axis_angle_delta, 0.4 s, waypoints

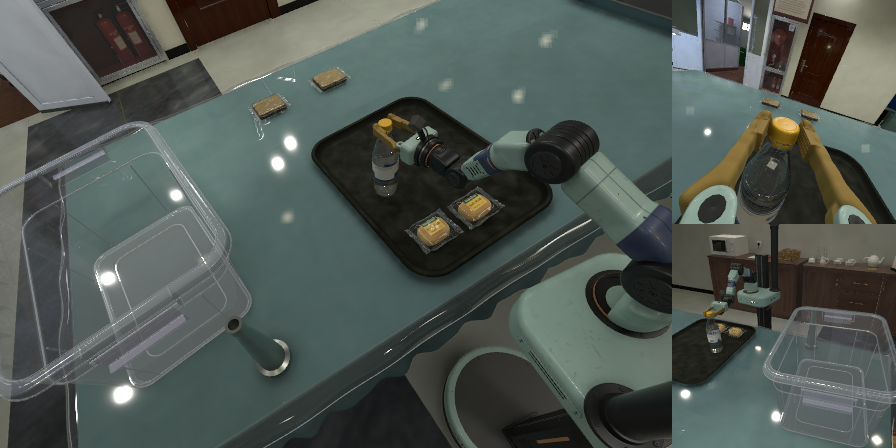R 603 158 231, 96 28 -1, 28 -96 1, 31. Camera 21 449 756, 58 -11 -81, -38 -91 -14

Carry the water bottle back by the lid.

position: -0.7 3.6 4.0; rotation: 0.49 -0.80 0.36 0.7; gripper: 2.8
